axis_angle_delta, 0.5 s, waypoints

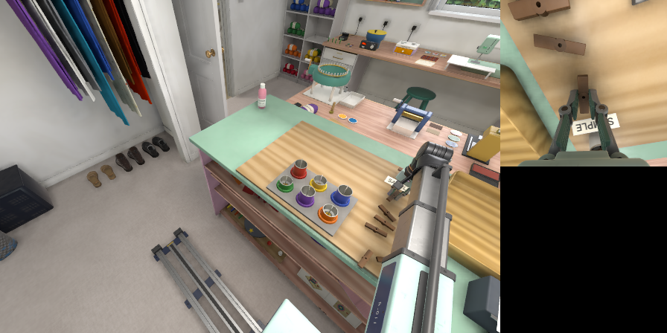R 759 108 52, 0 0 -100, 24 97 0, 18. Base. Camera 13 224 724, 49 47 -74, 69 -73 0

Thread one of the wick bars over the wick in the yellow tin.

position: -5.2 8.6 4.3; rotation: -0.01 0.00 -1.00 25.3; gripper: 1.0
base: 0.0 0.0 0.0
